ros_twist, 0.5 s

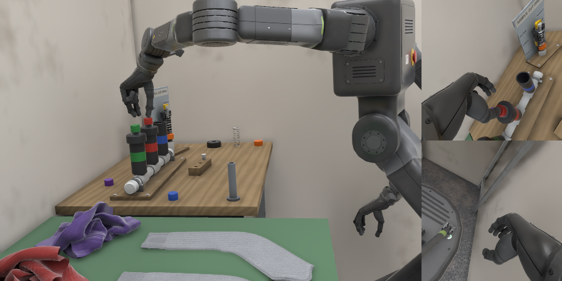R 60 -281 477, 0 0 -100, 100 0 0, 40, tips 15 20 124, 21 74 126, 4 75 125, -12 75 122, -28 77 109. L 586 298 998, -1 0 -100, -99 16 1, 34, tips 15 -22 124, 24 -71 126, 6 -71 125, -10 -41 64, -22 -40 57. Base. Camera -281 1353 1180, 51 -84 -20, -86 -51 -6

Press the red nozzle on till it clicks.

right_twist: {linear: {x: -0.001, y: 0.000, z: 0.000}, angular: {x: 0.00, y: 0.00, z: 0.00}}
right_gripper: {position: 0.040}
right_thumb: {thumb_x: 0.000, thumb_y: 0.000, thumb_z: 0.000}
right_index: {index_x: 0.000, index_y: 0.000, index_z: 0.000}
right_middle: {middle_x: 0.000, middle_y: 0.000, middle_z: 0.000}
right_ring: {ring_x: 0.000, ring_y: 0.000, ring_z: 0.000}
right_little: {little_x: 0.000, little_y: 0.000, little_z: 0.000}
left_twist: {linear: {x: -0.001, y: -0.001, z: -0.037}, angular: {x: 0.00, y: 0.00, z: 0.00}}
left_gripper: {position: 0.034}
left_thumb: {thumb_x: 0.000, thumb_y: 0.000, thumb_z: 0.000}
left_index: {index_x: 0.000, index_y: 0.000, index_z: 0.000}
left_middle: {middle_x: 0.000, middle_y: 0.000, middle_z: 0.000}
left_ring: {ring_x: 0.000, ring_y: 0.000, ring_z: 0.000}
left_little: {little_x: -0.001, little_y: 0.000, little_z: 0.003}
cmd_vel: {linear: {x: 0.000, y: 0.000}, angular: {z: 0.000}}
